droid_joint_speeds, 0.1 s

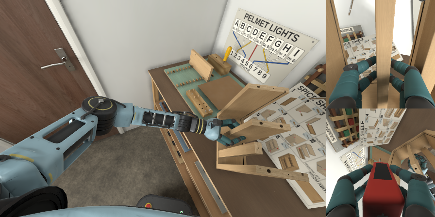R joints 144 104 -93 131 -85 101 67, 366 -401 468, 63 1 -78, -60 65 -48, 33, tips 20 -23 130, 19 27 130, -19 24 130, -19 -25 131. L joints 67 4 -108 72 28 29 114, 398 -251 195, -9 -99 -4, -96 10 -26, 10, tips 18 14 129, 19 -13 131, -19 -13 130, -19 14 130. Torso joints 763. Base. Head 8 52. Camera 130 6 656, 61 9 -79, 14 -99 0

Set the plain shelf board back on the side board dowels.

[0.00, 0.00, 0.00, 0.00, 0.00, 0.00, 0.00, 0.83, 0.000, 0.000, 0.000, 0.000, 0.000, 0.000, 0.000, 0.000, 0.000, 0.000, 0.000, 0.000, -0.38, -0.16, -0.04, -0.45, 0.13, 0.24, 0.20, 1.00, 0.000, 0.000, 0.000, 0.000, 0.000, 0.000, 0.000, 0.000, 0.000, 0.000, 0.000, 0.000, 0.000, 0.000, 0.000, 0.00, 0.00, 0.00]
